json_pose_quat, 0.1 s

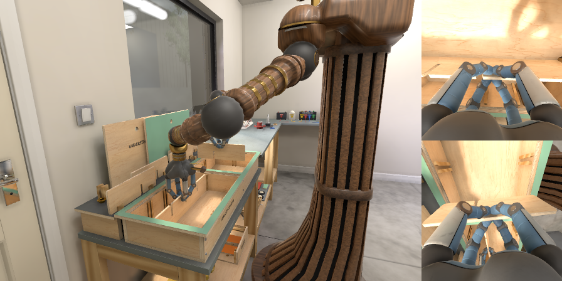R 503 -71 126, -6 1 -100, -65 76 5, 8, tips 0 -14 175, 12 -4 175, -1 13 175, -12 3 175. L 550 339 -14, 2 -4 -100, -71 70 -4, 8, tips 0 14 176, 11 4 174, -4 -14 176, -14 -4 175. Base. Camera 70 1174 452, 36 -91 -22, -93 -36 -3
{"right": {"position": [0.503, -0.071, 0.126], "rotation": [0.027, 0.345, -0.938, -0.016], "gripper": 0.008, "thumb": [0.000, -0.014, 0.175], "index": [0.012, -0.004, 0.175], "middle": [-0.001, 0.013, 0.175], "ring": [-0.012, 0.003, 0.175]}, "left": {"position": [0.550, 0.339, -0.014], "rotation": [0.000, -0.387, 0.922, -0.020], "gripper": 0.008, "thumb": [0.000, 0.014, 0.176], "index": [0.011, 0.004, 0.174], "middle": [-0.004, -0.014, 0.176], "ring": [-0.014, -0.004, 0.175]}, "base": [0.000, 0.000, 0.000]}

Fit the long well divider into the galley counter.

{"right": {"gripper": 0.000, "thumb": [-0.008, 0.011, 0.157], "index": [-0.025, 0.020, 0.142], "middle": [0.015, -0.029, 0.134], "ring": [0.023, -0.020, 0.143]}, "left": {"position": [0.550, 0.340, -0.016], "rotation": [0.000, -0.385, 0.923, -0.020], "gripper": 0.009, "thumb": [0.000, 0.015, 0.176], "index": [0.012, 0.004, 0.174], "middle": [-0.004, -0.015, 0.176], "ring": [-0.015, -0.004, 0.175]}}
